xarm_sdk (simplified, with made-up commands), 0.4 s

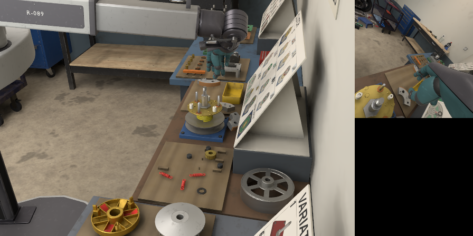R 730 77 166, -1 6 -100, -22 97 6, 39, tips 16 45 120, 21 99 120, 4 99 123, -11 45 113, -16 28 73. Base. Camera 625 -1052 660, -2 87 -50, 100 0 -4
arm.set_servo_cartesian([730.3, 77.3, 166.3, 176.4, 0.1, -167.5])
arm.set_gripper_position(359)
arm.move_thumb(15.9, 44.7, 119.9)
arm.move_index(21.4, 99.4, 120.4)
arm.move_middle(4.1, 98.6, 122.8)
arm.move_ring(-10.8, 44.6, 112.7)
arm.move_little(-15.9, 28.1, 73.4)
base.move(0.0, 0.0, 0.0)

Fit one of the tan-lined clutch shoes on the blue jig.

arm.set_servo_cartesian([736.6, 187.0, 138.2, 176.9, 0.4, -176.3])
arm.set_gripper_position(360)
arm.move_thumb(15.7, 44.8, 119.7)
arm.move_index(21.3, 99.6, 120.6)
arm.move_middle(4.2, 98.8, 122.8)
arm.move_ring(-8.8, 30.2, 100.5)
arm.move_little(-15.9, 28.2, 73.0)
base.move(0.0, -0.1, 0.0)
